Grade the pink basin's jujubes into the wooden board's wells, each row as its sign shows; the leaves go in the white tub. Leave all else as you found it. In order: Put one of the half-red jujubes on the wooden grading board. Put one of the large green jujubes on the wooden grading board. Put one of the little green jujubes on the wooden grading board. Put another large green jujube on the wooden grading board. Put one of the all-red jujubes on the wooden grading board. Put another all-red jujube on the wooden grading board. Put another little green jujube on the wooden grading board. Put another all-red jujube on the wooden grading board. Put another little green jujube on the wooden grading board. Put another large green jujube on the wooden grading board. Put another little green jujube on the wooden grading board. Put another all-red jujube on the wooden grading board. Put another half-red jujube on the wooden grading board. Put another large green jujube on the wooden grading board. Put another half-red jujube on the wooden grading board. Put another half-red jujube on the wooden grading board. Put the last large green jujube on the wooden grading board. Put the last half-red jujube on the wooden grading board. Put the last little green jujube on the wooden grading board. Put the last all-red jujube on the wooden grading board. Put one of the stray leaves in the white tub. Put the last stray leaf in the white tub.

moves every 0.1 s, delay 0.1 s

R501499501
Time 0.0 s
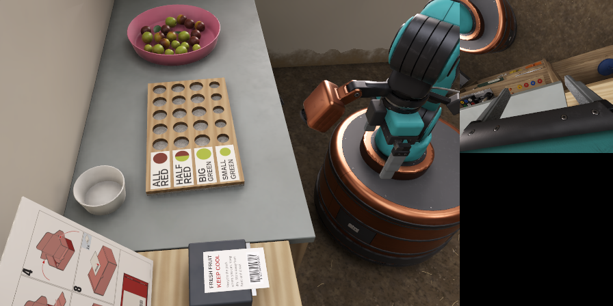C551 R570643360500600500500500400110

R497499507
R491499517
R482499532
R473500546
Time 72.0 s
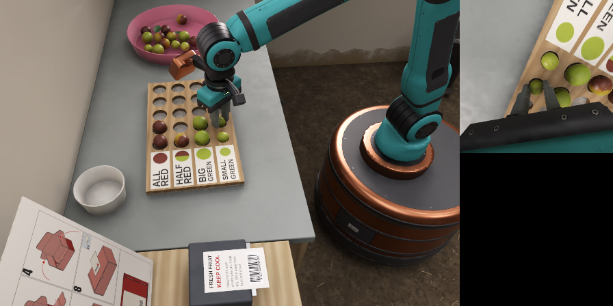C551 R492680418500600500431500428027

R501486501
R501475504
R497467519500499501500
R492466538500497501500
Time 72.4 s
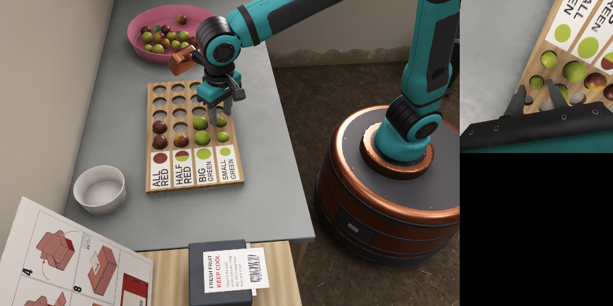C551 R492674420500600500431500428042

R488475556500494500500
R486486566500490500500
R485495570500486500500
R485498571500483500500
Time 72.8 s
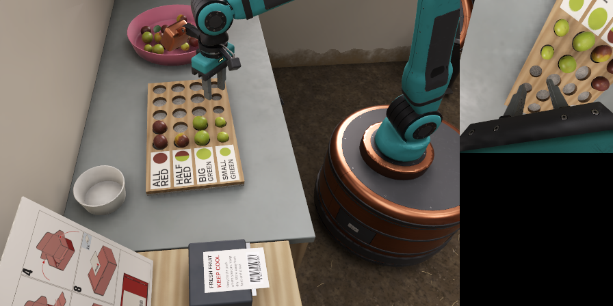C551 R487668440500600500438499421042

R485499571500480500500
R485499571501479500500
R484499572501477501500
R484498572501477501500
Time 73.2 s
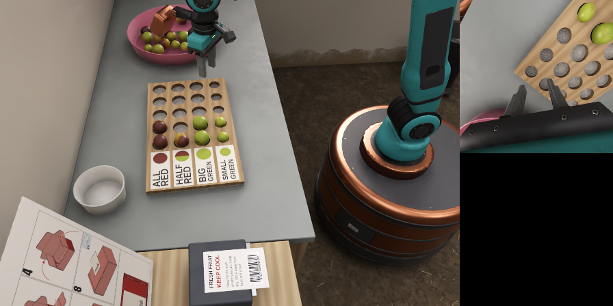C551 R481668464500600500460500409042

R485499571500477500500
R485499571500479500500
R485499571500481500500
R485499571501483500500
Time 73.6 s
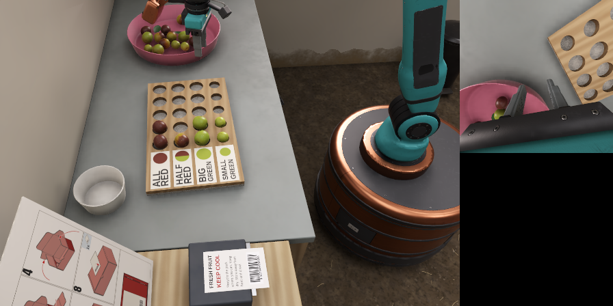C551 R475668489500600499484499401042

R485501568501486500500
R486503563501489501500
R490506548501493501500
R493507533
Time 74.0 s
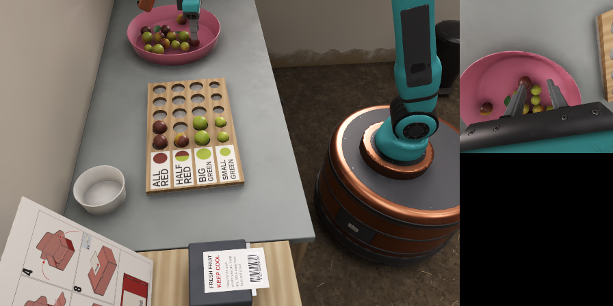C551 R470669511500600499499499400042

R497505516
R499502506500500500500
hold
hold
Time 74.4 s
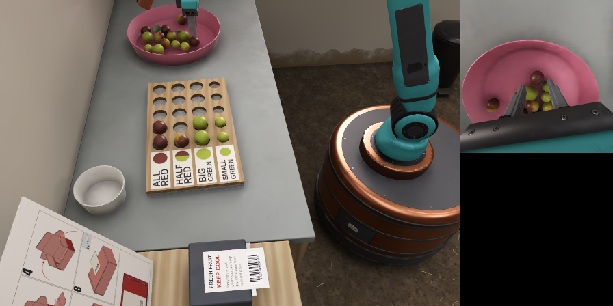C551 R469671515500600499500499400042

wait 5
R501499498
hold
R501498498
hold
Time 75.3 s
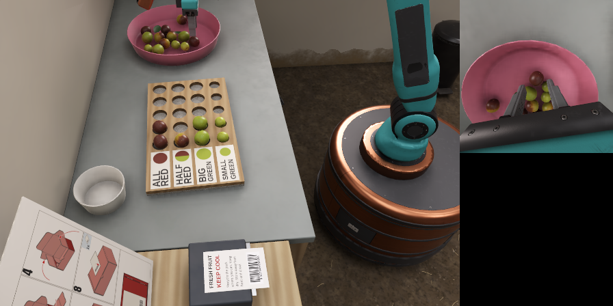C551 R469671515500600499500499400042

hold
R501507498
R500515498
R500523498
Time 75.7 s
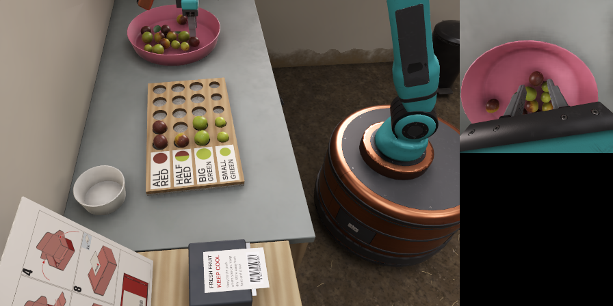C551 R469673514500600499500499400042

R501525499501500500500
R501521500
R501515500
R501508499
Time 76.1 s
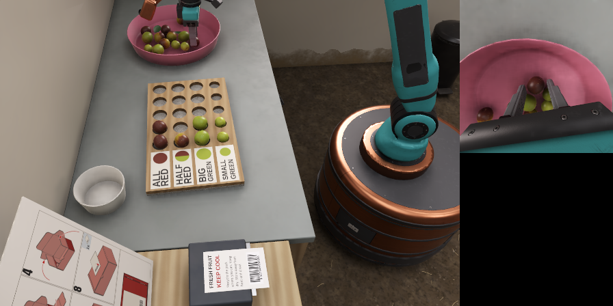C551 R469681514500600500500500400042

hold
hold
hold
R500498500500500500497
hold
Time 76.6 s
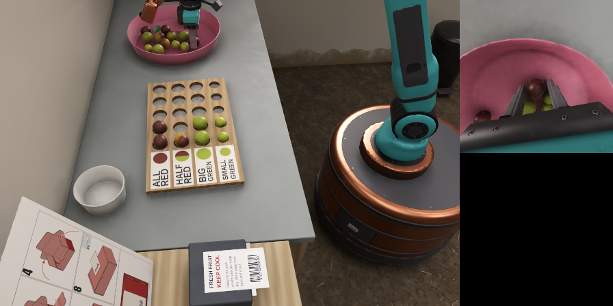C551 R469682514500600500500500400042

hold
R501499499500500500497
hold
R501499499500500500497
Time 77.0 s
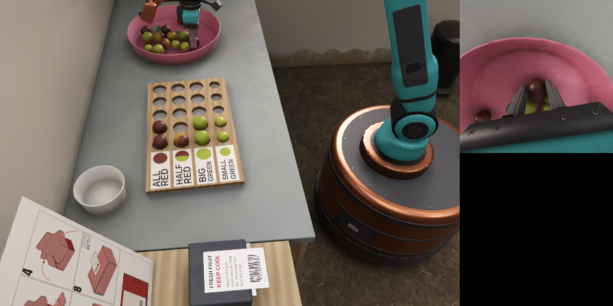C551 R468682514500600500500500400037

hold
R501499499500500500497
hold
R501499499500500500497
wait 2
R501488500
R501475498
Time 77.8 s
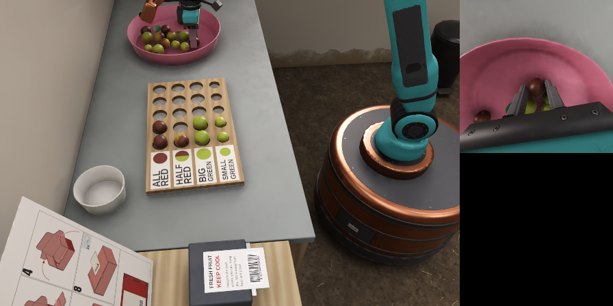C551 R469681514500600500500500400035

R498460488
R496454475
R491461457
R489473444
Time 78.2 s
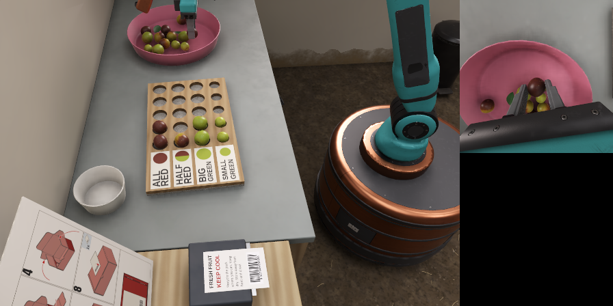C551 R467668507500600500500500400035

R487486435
R486494432
R486497431
R486499431
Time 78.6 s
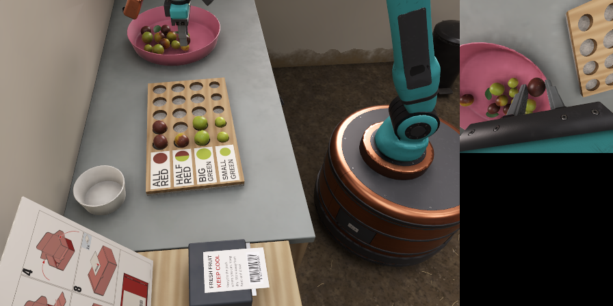C551 R462665485500600501500501400035

R486499431
R486499431
R486499431
R486499431
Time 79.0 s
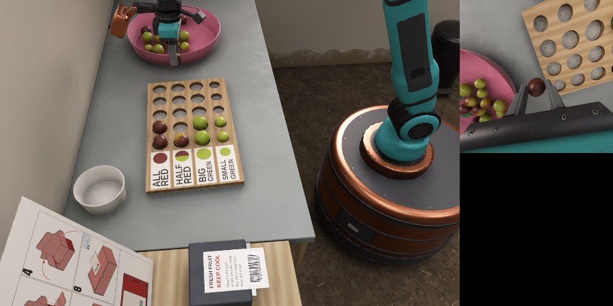C551 R457665461500600501500501400035

R486499432
R486502432
R486509435
R488519441
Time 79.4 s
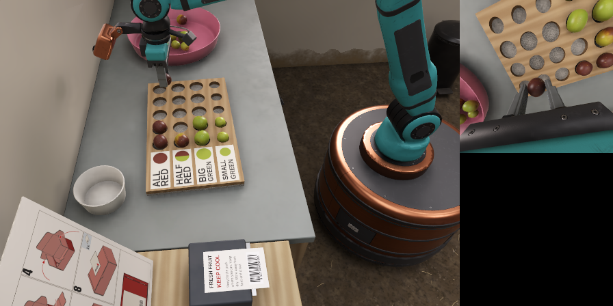C551 R453666438500600501500501400035

R491529458
R496535476
R499531491
R501523498
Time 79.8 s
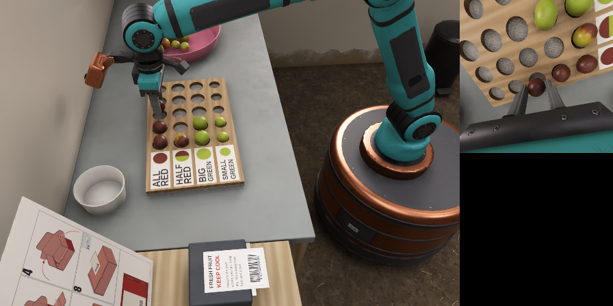C551 R450677427500600501500501400035

R501512500
hold
hold
hold
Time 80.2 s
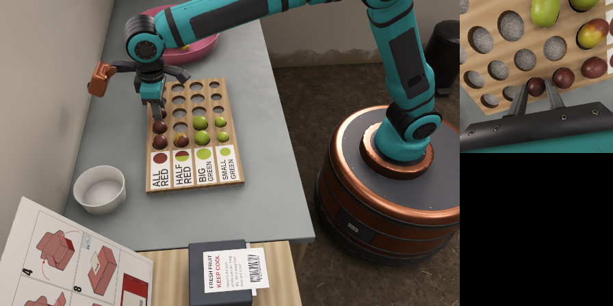C551 R450680426500600500500500400035

hold
hold
R501499502
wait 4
R500498501500500500507
R500496501
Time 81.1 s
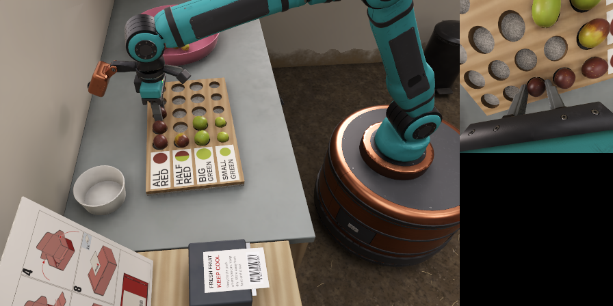C551 R450680427500600500500500400035

R501486501
R502476504
R504467518500501500500
R506467536500502500500
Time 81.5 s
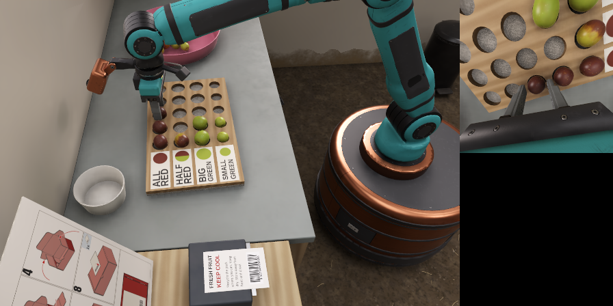C551 R450676427500600500500500400042

R508474554500505500500
R510485565500508500500
R511494569500512500500
R511497570500514500500
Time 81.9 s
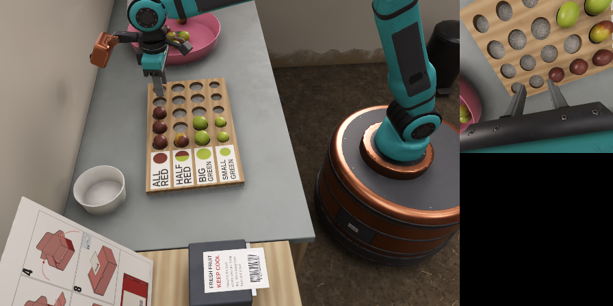C551 R453668445500600500493500400042

R512498570500516500500
R511498570501517500500
R511499570501518500500
R511498570501518500500
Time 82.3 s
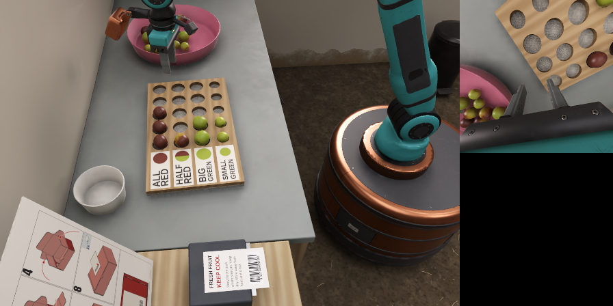C551 R456668469500600500474500403042

R511499570501517500500
R511500569501515500500
R511501567501512500500
R510503561500509500500
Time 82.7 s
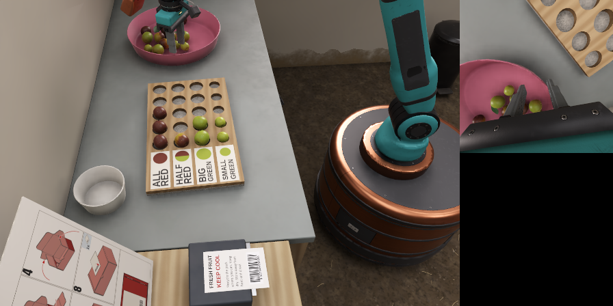C551 R459668493500600500456500410042

R508505547
R505507532
R503505516501501500500
hold
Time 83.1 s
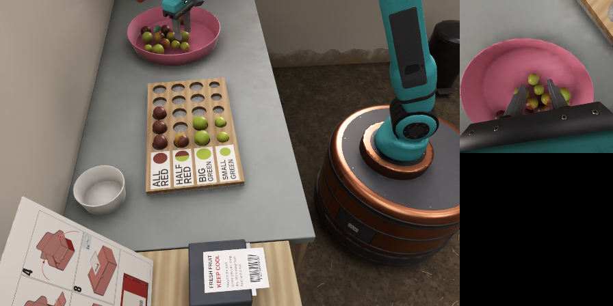C551 R461670509500600499450500413042

hold
R501499499
hold
hold
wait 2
